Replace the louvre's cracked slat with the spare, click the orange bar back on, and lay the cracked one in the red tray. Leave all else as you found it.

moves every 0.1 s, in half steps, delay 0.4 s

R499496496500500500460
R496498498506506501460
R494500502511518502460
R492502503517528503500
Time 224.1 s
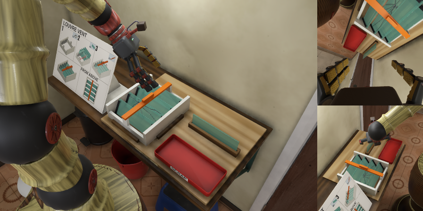C545 R496639421560578483512513598132e448528345

R491504504518532505500
R491506504518532505460
R491504504519532504460
R491504504519532504460
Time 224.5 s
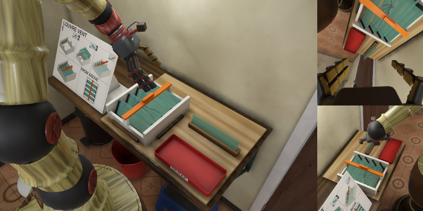C545 R495639422557580481523506597130e448528346

R489504502521532506460
R491504504521534506460
R491504504521534506460
R489504505519532504460
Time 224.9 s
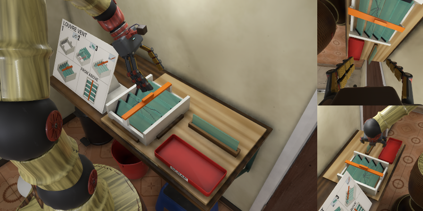C545 R493641424550584480545495589097e449528348

R489504505519532504467
R489504505519532504500
R491504504521534506500
R491504504521534506500
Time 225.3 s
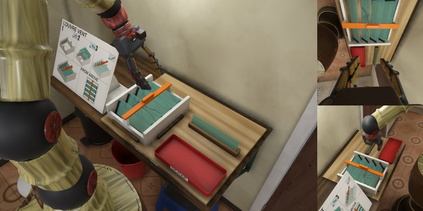C545 R491642425542589481565485574060e450529348

R491504504521532506500
R491506504518532505500
R491506504518532505500
R490506507519534504500
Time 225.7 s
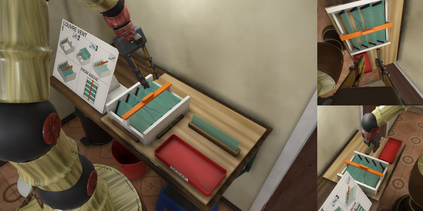C545 R489644427535592485582478553036e450529347

R489504505521534506500
R491504504521534506500
R492504506521532506500
R492506506519532504500
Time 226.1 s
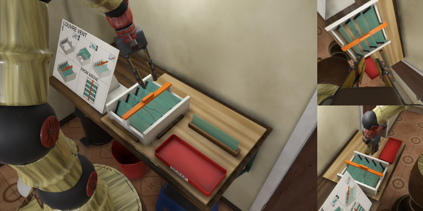C545 R487646429529595490592475529036e450529345

R490506507519532504500
R490506507519534504500
R492506506521534506500
R491506504521532506500
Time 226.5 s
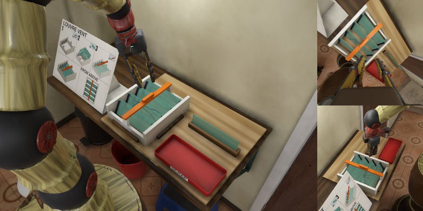C545 R485647430524597497597476503036e450528343

R491508504519532504500
R492508506519534504500
R493508507521534506500
R493510507521532506500
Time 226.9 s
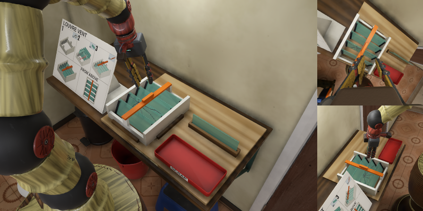C545 R483650432521598505595481476036e450529340

R493510507519532504500
R493512507519532504500
R493514507519530504500
R496516505514522503500
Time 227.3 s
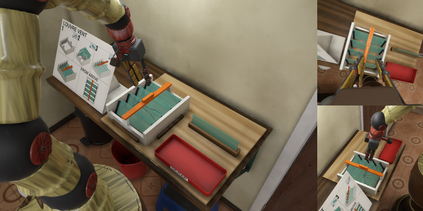C545 R482652434520597514587489452036e450529337

R499516506508514502500
R501514502506508501500
hold
hold
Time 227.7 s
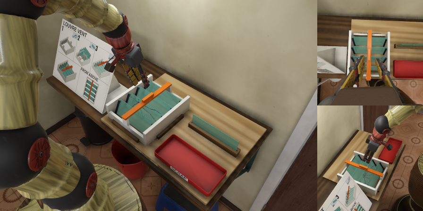C545 R480656436521595522575498434036e449530336

hold
hold
hold
hold
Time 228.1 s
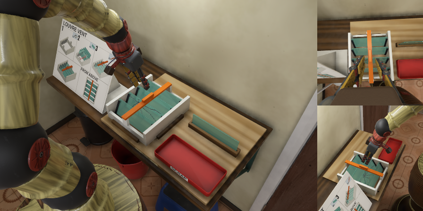C545 R481658437522595523573500431036e449531337

R499494496
hold
hold
hold
hold
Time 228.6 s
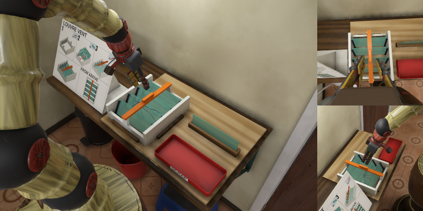C545 R481658437522595523573500431036e449531337

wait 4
R505522504
R511550509
R513566513
R512564514
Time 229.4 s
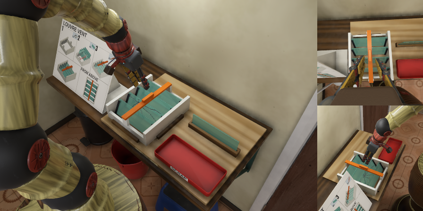C545 R481657437522595523573500432036e449531337

R511558509
R510552508
R508534504
R503516501
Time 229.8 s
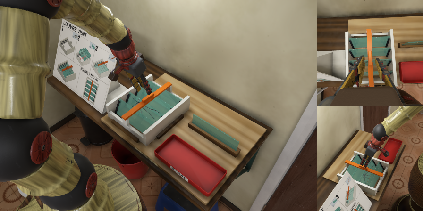C545 R483670440521595523573500432036e452535347

R501502497
hold
hold
R499496498500500500464
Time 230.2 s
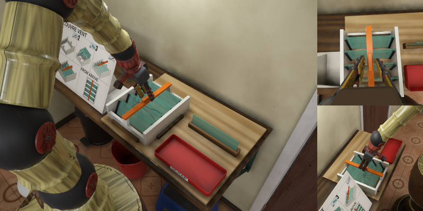C545 R485678442521595523573500431036e453538353

hold
hold
hold
hold
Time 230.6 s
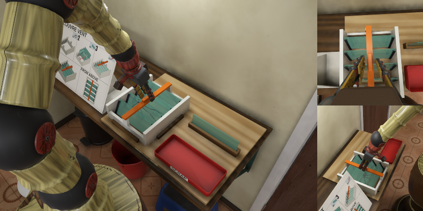C545 R485678441522595523573500431036e453538353

hold
hold
hold
hold
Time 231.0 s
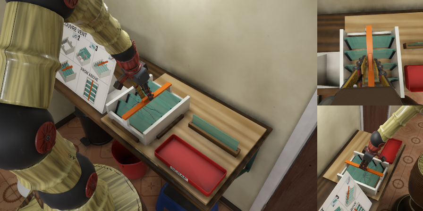C545 R485678442522595523573500431015e453538353

hold
hold
hold
R501490497
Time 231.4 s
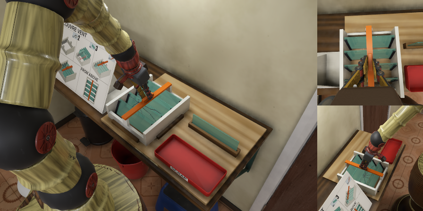C545 R485678441522595523573500431014e453538353

R501482497
R501468497
R499464496
R499466498
R499470498
R499482498
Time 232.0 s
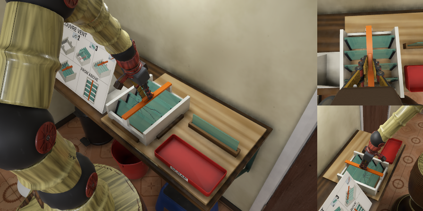C545 R485676442522595523573500432013e453537351

hold
R501496497
hold
R501492497500498500500
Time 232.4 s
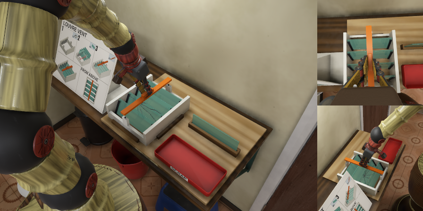C545 R485670441522595523573500431013e452535349

R508480497500488500500
R521468498500474500500
R535470498500464500500
R547480498500462500500
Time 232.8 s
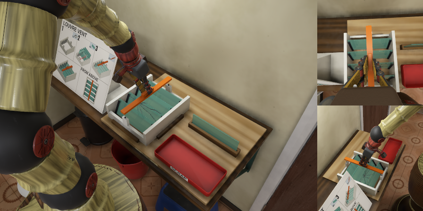C545 R485670442521595523573500432013e452535349

R553488501500460500500
R556492501502460499500
R558496500501460497500
R558496500501460497500
